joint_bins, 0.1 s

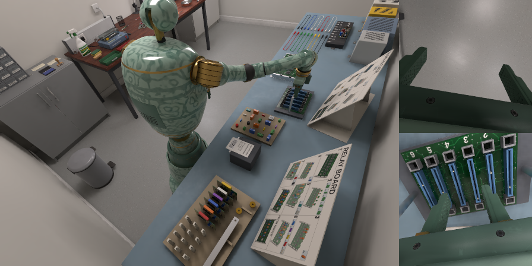R joints 64 2 63 78 80 135 152, 469 -529 900, 0 0 -100, 100 3 0, 49. L joints 14 -3 -22 91 42 -122 65, 398 105 706, 0 0 -100, 0 100 0, 110. Torso joints 326. Base. Camera -505 -683 1697, 45 46 -77, 57 -81 -15

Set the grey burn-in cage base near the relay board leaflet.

125 129 128 126 135 124 133 113 128 128 128 128 128 128 128 255 128 128 128 128
